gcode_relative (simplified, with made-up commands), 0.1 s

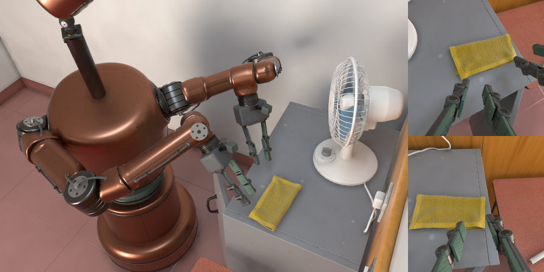R 537 368 886, 51 40 -76, 77 -60 20, 42. L 422 463 897, 50 5 -87, 11 -99 0, 28. Camera 1184 144 1839, -69 13 -71, 27 96 -9

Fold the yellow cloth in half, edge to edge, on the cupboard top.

T1 G91 G1 X-4.7 Y-10.5 Z2.0 A2.1 B1.7 C0.5 S42.4
